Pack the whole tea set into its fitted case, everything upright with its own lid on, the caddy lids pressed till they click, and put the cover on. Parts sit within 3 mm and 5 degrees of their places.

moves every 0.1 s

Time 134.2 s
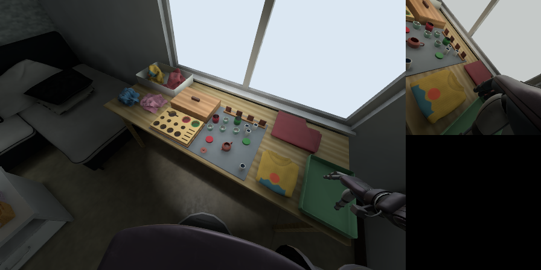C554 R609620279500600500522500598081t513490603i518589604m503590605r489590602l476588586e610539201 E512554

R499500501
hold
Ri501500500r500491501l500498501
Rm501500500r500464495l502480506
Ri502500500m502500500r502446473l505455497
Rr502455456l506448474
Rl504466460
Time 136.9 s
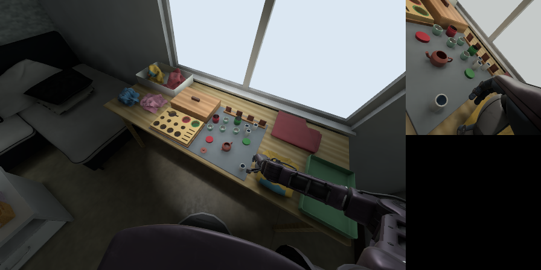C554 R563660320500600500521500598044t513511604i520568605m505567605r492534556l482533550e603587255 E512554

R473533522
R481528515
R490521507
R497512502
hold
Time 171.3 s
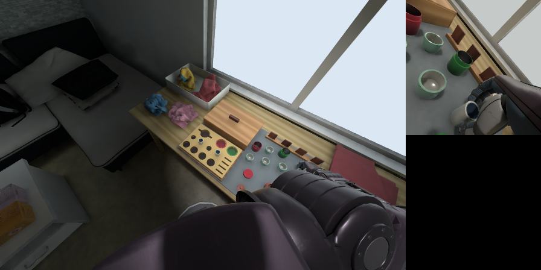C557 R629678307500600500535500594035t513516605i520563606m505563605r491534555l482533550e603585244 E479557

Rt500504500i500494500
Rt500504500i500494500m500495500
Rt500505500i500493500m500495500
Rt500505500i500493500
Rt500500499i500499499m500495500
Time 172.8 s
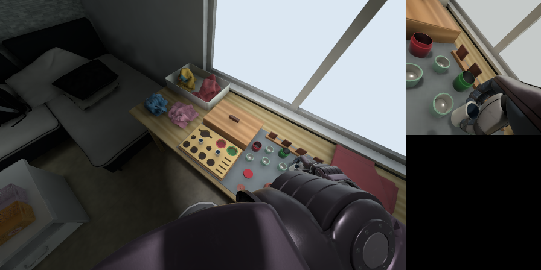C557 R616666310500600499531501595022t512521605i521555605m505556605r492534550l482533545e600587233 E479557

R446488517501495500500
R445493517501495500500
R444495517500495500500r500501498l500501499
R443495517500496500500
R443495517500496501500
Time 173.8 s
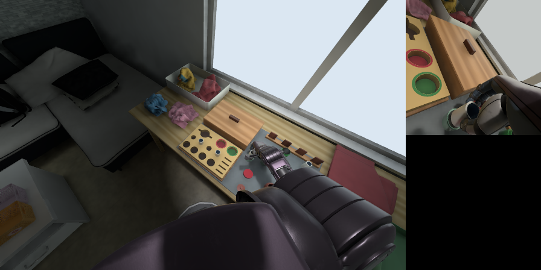C557 R562660327501600500516500599022t512521605i521555606m505556605r492535547l482535543e581610239 E479557

R443495517500495500500
R443495517500495500500
R444495517500496501500
R444496516500496501500
R445496516500495500500
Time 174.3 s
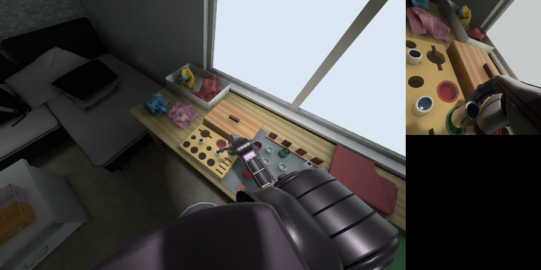C557 R535658335500600500509500600022t512521605i520555606m505556605r492535547l482535543e566620251 E479557

R444497516500495500500
R445500516500495500500
R449508514500496500500
R459519512500497500500
R472523508500498500500
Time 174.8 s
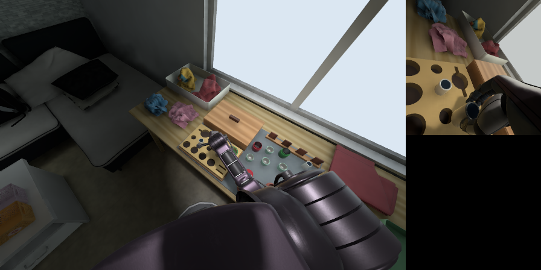C557 R511662343501600500502500600022t512521605i520555606m505556605r492535547l482535543e549625262 E479557

R486521503
R495514500
hold
hold
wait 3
R501500500
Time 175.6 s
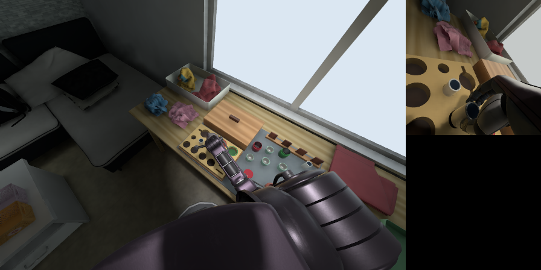C557 R509667343501600500501500600022t512521605i520555606m505556605r492535547l482535543e546625263 E479557

hold
hold
hold
R500500500500499501500
R500502501501499502500
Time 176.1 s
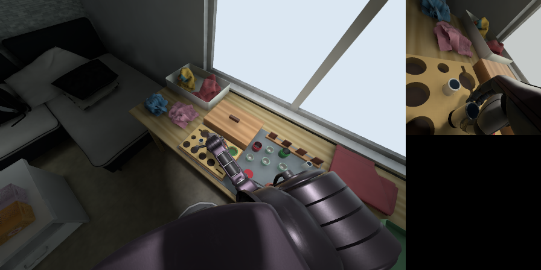C557 R510667343500600500500500600022t512521605i520555606m505556605r492535547l482535543e546625263 E479557

R500504501501500502500
R500505500
R500505500
R499505500
R499505500
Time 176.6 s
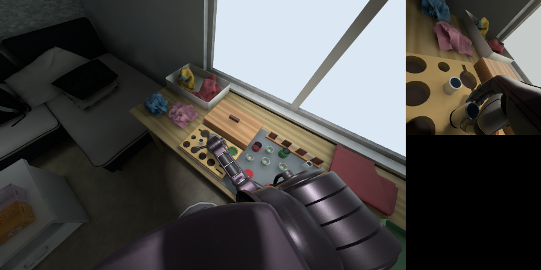C557 R510670344498600501501499600022t512521605i520555606m505556605r492535547l482535543e546625263 E479557

R499505499
R499505499
R499505499
R500506500
R500506500
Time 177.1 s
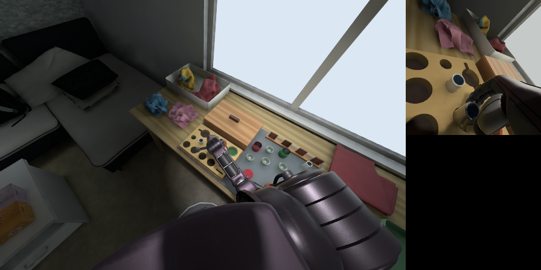C557 R510673344498600501501499600022t512521605i520555606m505556605r492535547l482535543e546625262 E479557

R499505500
R499505500e502500502
R499504500
hold
hold
R499500499t501512497i499493498m500496499r500501500
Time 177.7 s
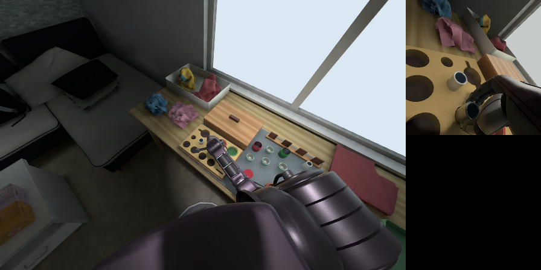C557 R510675344498600501501499600022t512521605i520555606m505556605r492535547l482535543e546625263 E479557

Rt500504499i500498499m500498499r500501500
Rt500499500i500501500m500501500r500499500
Rt500497500i500503500m500503500r500499500
Rt500495500i500505500m500505500
Rt501484499i500518499m500518500r500499503l500499503
R499499500t500481500i499522499m500520500
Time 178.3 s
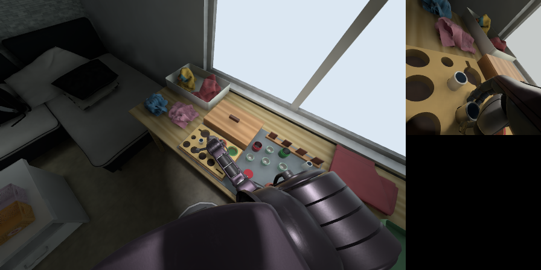C557 R510675344498600501501499600036t512514605i521562606m505563605r492535547l482535543e546625263 E479557

Rt500486500i499517499r500499506l501498505
Rl500500503
hold
Rr500500502l500500501
Rr500500502l501499502
Rl501499502
hold
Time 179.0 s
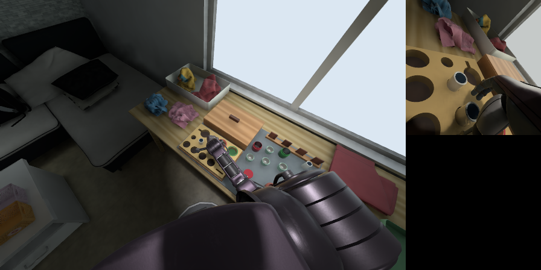C557 R510674344498600501501499600067t512500605i520579605m505579605r492534555l482533549e546625263 E479557

R500499500
R501494499499500499500
R504489497499500498500
R514485490499501498500
R525486481500503499500
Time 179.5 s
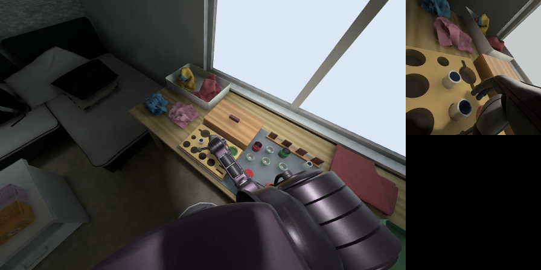C557 R514670341500600500502500600067t512500605i520579605m505579605r492534555l482533550e549625262 E479557

R537493473500504500500
R544500469500504500500
R547505467500504500500
R548507467500505500500
R548508467500505500500
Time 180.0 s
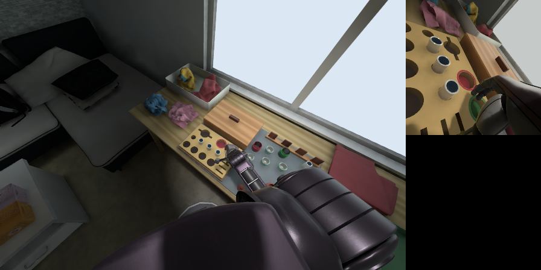C557 R536671326500600500509500600067t512500605i520579605m505579605r492534555l482533550e564621245 E479557

R547509467500505500500e531479465
R547510467500504499500
R545512468500504499500
R541515471500504500500
R535517475500504500500
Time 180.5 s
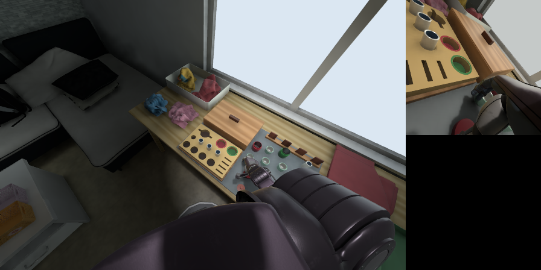C557 R558677310500600500516500599067t512500605i520579605m505579605r492534555l482533550e576611229 E479557

R522517484
R510515492
R502510498
hold
hold
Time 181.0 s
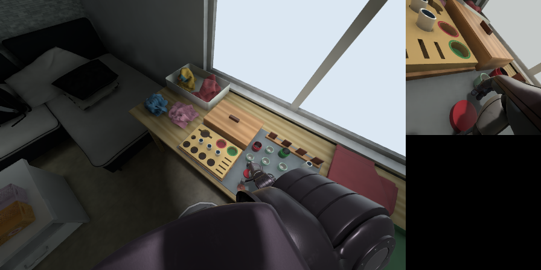C557 R562682307500600500518500598067t512500605i520579605m505579605r492534555l482533550e576609226 E479557

hold
R500500501
R502501501
R502503501
R501505500
R499506500
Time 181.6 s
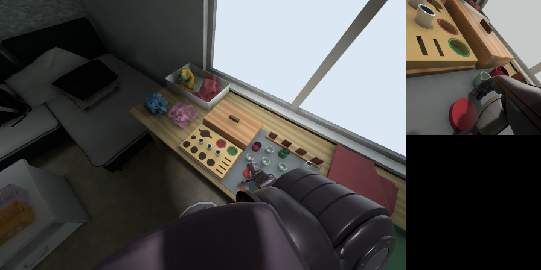C557 R563683307500600500518500598067t512500605i520579605m505579605r492534555l482533550e576609226 E479557

R499506500
R499506501
R499506501
R499505500
R499503500
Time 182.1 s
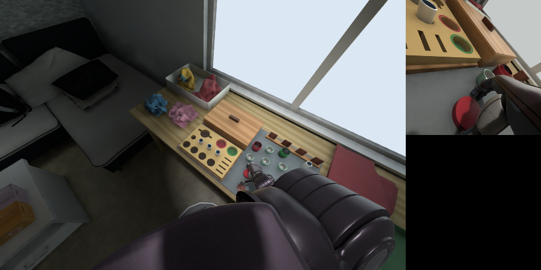C557 R563686307500600500518500598067t512500605i520579605m505579605r492534555l482533550e575610227 E479557

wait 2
R499500500t500501500i500497500m500498500
Rt500504500i500493500m500495500
hold
Rt500504500i500493500m500495500
Rt500504500i500494500m500495500
